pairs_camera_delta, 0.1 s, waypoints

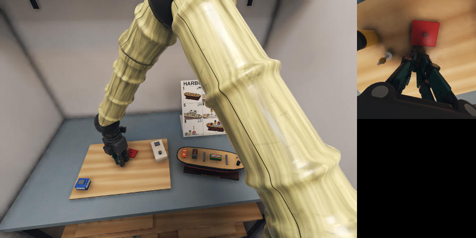R -258 186 747, 1 76 65, 87 31 -38, 13. Camera 660, 0 -76 -65

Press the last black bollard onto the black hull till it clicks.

position x=+42 y=-38 z=-33 rotation rx=-0.4 ry=+0.0 rz=+0.1 grip=-13
